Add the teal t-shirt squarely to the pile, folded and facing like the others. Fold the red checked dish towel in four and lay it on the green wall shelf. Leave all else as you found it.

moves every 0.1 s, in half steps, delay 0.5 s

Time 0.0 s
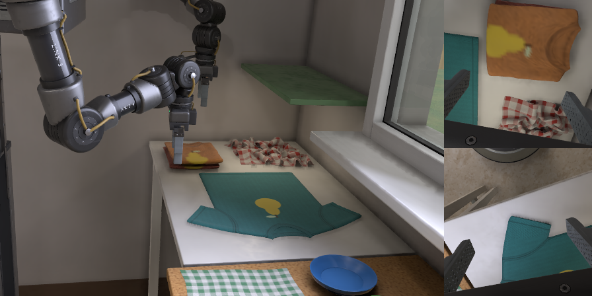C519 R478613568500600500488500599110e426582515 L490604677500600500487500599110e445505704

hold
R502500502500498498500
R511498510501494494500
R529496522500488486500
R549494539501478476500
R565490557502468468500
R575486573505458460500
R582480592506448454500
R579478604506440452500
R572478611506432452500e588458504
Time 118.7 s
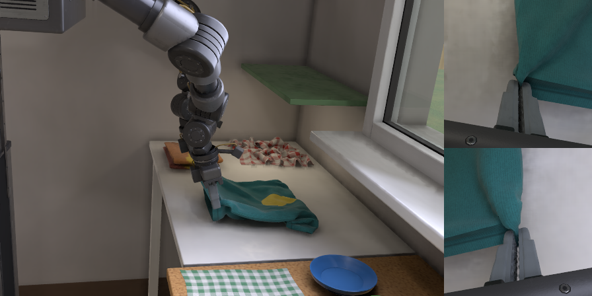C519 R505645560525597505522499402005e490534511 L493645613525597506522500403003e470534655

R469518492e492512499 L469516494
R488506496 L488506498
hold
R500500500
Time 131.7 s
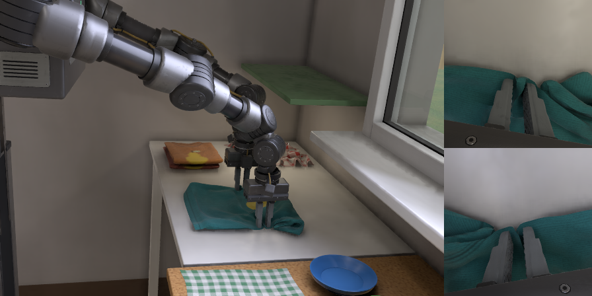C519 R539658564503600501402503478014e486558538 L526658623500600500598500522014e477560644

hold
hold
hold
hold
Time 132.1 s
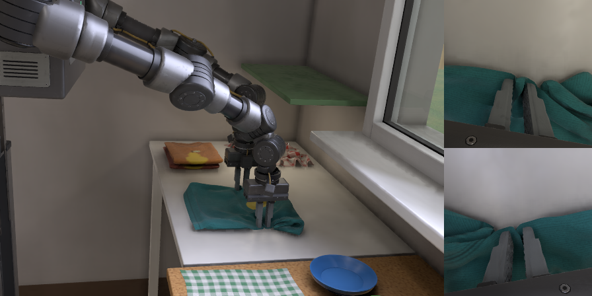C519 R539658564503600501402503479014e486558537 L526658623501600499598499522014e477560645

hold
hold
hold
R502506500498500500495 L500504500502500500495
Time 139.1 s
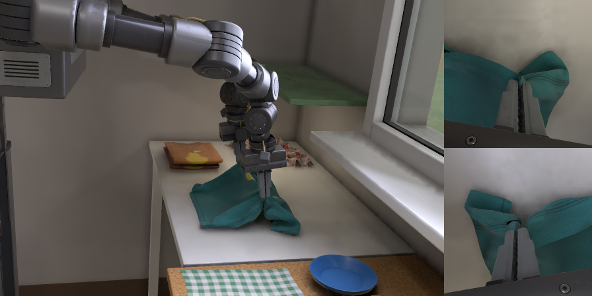C519 R538633563516599504404517479002e500533514 L524633624517598503596482522004e475546665

R498440500501500492500 L500440498503500492500e504438503
R498442500501500492500 L500440500501500492500e501436504
R500440500503500492500 L500440500501500492500e497434504
R502438500503500492500 L500440500501500492500e495440505
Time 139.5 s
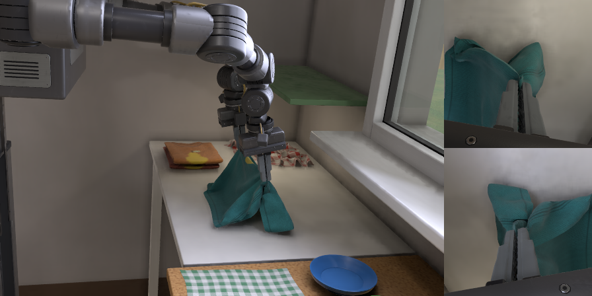C519 R538622563521598505405522479002e501527511 L524623624521598504595478521004e476537667

R498442500501500492500 L498442500503500492500e496442499
R500440500501500492500 L500438500503500490500e494440499
R500440502501500492500 L500440500503500490500e492444501
R500438500501500492500 L500440500501500492500e492452499
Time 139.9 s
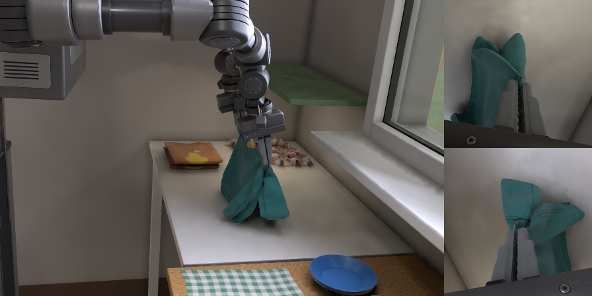C519 R538609563527596506406528480002e501516506 L524609624528596506594472521004e476521669

R498444500501500492500 L500444500501500492500e490452501
R500464500 L498464500e495466495
R500486500 L498484500
R500498500
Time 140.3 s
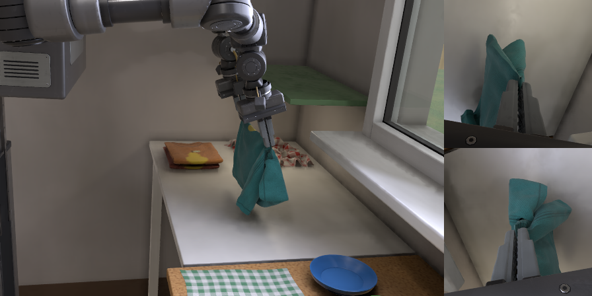C519 R537599563532595507408533480002e501510504 L524599624533594507592466521004e476513669

hold
hold
hold
hold
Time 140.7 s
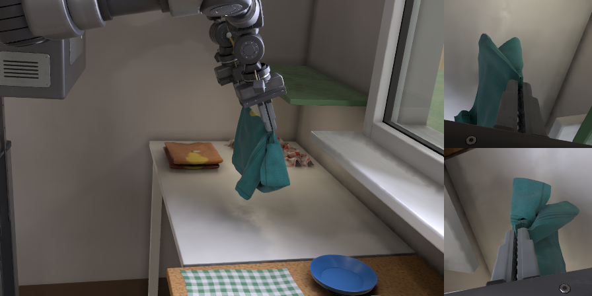C519 R537589563536593508409537480002e499503502 L523589623537593508590462520004e474503669

hold
R500498500
hold
hold
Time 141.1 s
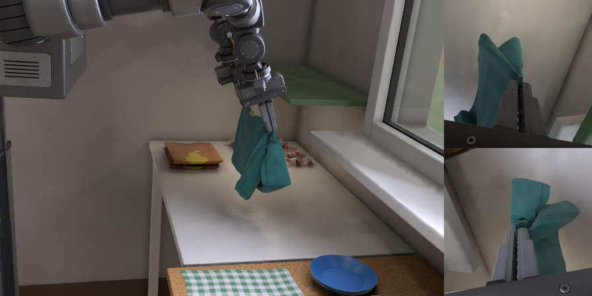C519 R537589563536593508409536480002e499503502 L524590624537593508590462520004e474503669

R498500500500500498500 L498498498
hold
R500500500
hold
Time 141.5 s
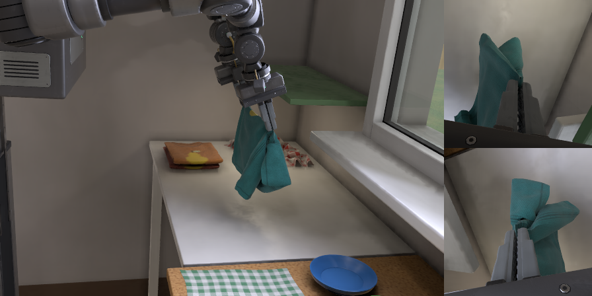C519 R537589563536593508409536480002e499503502 L524589624537593508590462520004e474503669

hold
hold
hold
hold
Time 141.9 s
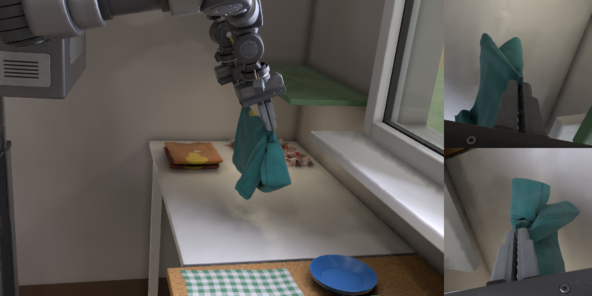C519 R537589563536593508409537480002e499503502 L523589623537593508590462520004e474503669

hold
hold
R520504505503500496500 L520504505503500494500
R537510509503500490500 L539510509503500490500
R545516510502500488500 L545518510504500488500
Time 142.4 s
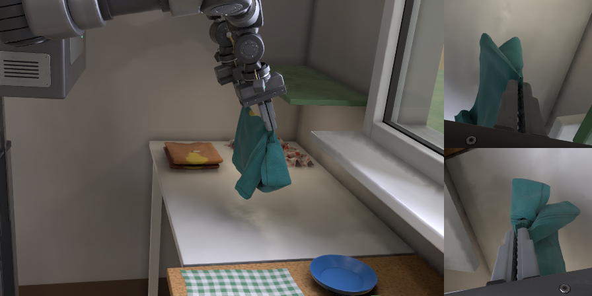C519 R537589563536593508409537480002e499503502 L524589623537593508590462520004e474503669

R539520509501500490500 L539522509501500490500
R529526506503500492500 L529526508501500490500
R520530503503500492500 L519530507501500492500
R512536502 L512534504
R504538501501500496500e503522508 L504536501501500496500
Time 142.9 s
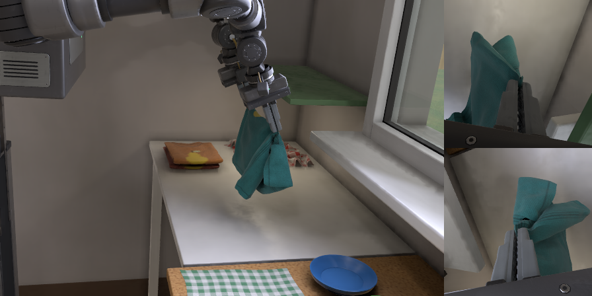C519 R543591564541591509411542481002e500506503 L529591625541591509589458520004e475505668

R490536497 L490536497
R475530495 L475530495
R465526493 L465526493
R461524491 L461526491
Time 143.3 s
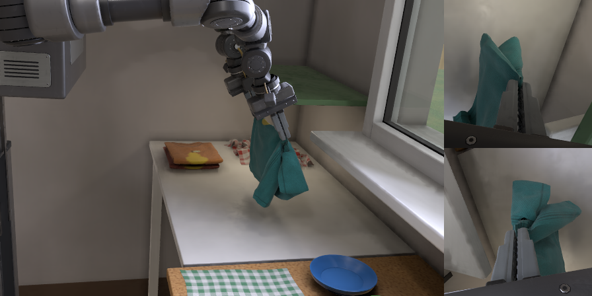C519 R548596565544589510413545481002e500509504 L534596626545589510586454519004e476509668

R463526491 L463528491
R467530491 L467530491e503512496
R469532494 L469530494
R469530492 L469530494
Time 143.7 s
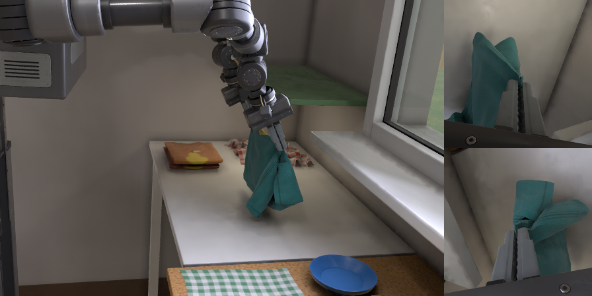C519 R545603565545589510413546481002e501513504 L531603625546588510586453519004e476514668

R469528492 L467528493
R469530494 L469528492
R469530494e500514502 L469530492
R469532494 L469532492
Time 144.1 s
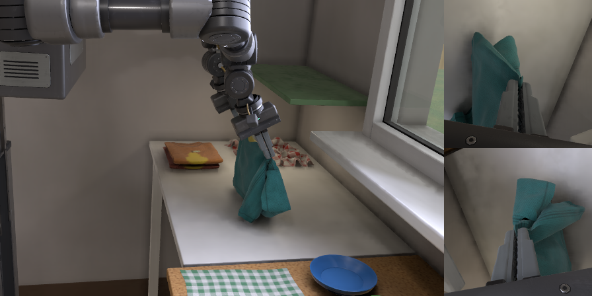C519 R538608563545589510414547481002e501517502 L524609624546588510586453519004e476517668

R469530494 L469532494
R469532494 L469530494
R469530492 L469530492
R469530492 L471530492
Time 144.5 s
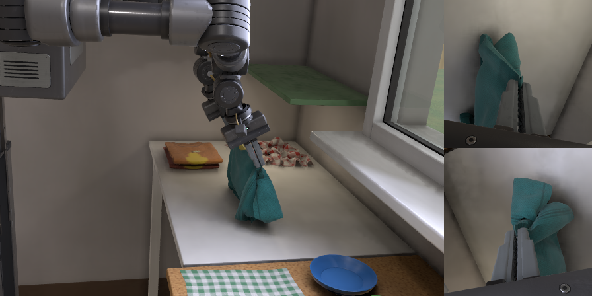C519 R531615561545589510413546481002e502521502 L517615622546588510586453519004e477522667

R469530492 L471530494
R469530494 L469530494
R469530494 L469530494
R469530494 L469530494e504520484
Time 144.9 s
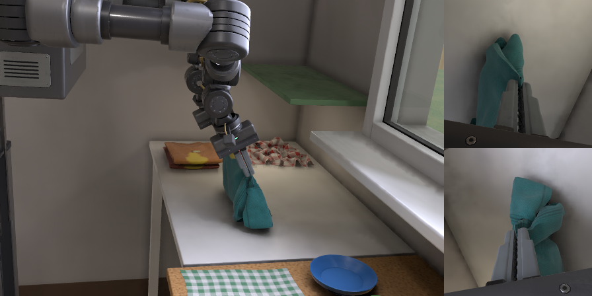C519 R525622560545589510413546481002e502526502 L511622621546588510586453519004e478527666

R469532494 L469530492
R471530492 L469532492
R471530492e497522506 L471532494
R471530492e497522506 L471530494
